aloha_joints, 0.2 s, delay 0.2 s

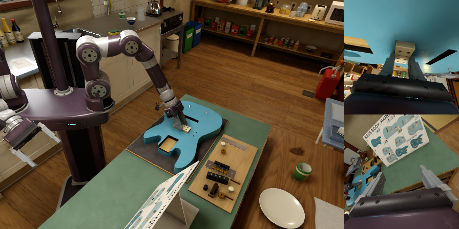R joints -18 -7 37 129 -49 -45 -136, 378 44 1089, 48 72 -49, 64 -68 -37, 94. L joints 100 -5 75 83 87 26 -130, 90 584 927, 36 44 -82, -77 64 0, 37. Torso joints 738. Base. Camera 950 356 1684, -77 15 -61, 15 99 6
[1.744, -0.079, 1.313, 1.450, 1.511, 0.451, -2.274, 0.40, -0.319, -0.116, 0.637, 2.249, -0.861, -0.787, -2.380, 1.00, 0.738, 0.000, 0.000, 0.000]

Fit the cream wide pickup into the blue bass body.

[1.744, -0.078, 1.312, 1.451, 1.509, 0.451, -2.272, 0.53, -0.319, -0.116, 0.638, 2.249, -0.861, -0.787, -2.380, 1.00, 0.738, 0.000, 0.000, 0.000]
